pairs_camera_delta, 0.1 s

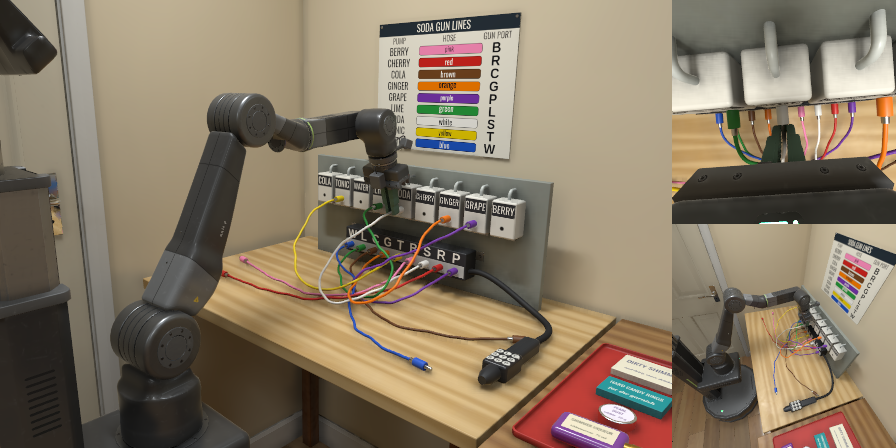R 143 -38 1403, 20 87 45, 72 17 -67, 8. Base. Camera 501, 1 -97 -24

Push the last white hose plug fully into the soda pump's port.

position x=+0 y=+1 z=+0 rotation rx=+0.2 ry=+0.1 rz=-0.3 grip=+14 | base forward=+0 left=+0 turn_left=+0.0
